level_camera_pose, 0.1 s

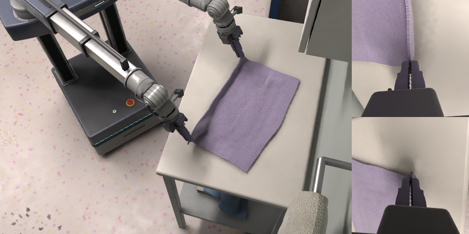R -69 1239 629, 35 93 -13, -80 37 48, 3. L 136 1239 980, 35 93 -13, -80 37 48, 3. Camera 2105, -8 86 50, 100 9 0
R483810407535593487420537548003 L534810495535593487420537548003

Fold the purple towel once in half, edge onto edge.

R485806406547586483425550544000 L534806495548586483425550544000
